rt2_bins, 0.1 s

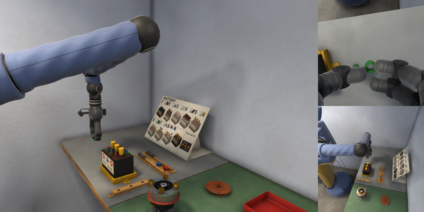R 640 -76 114, 0 0 -100, 48 88 0, 7, tips 0 -18 159, 15 14 161, -15 9 159. Base. Camera -54 -1042 558, 76 61 -23, 63 -78 1

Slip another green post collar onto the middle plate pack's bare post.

0 128 108 135 128 128 129 255 128 128 128 128 128 128 128 128 128 128 128 128
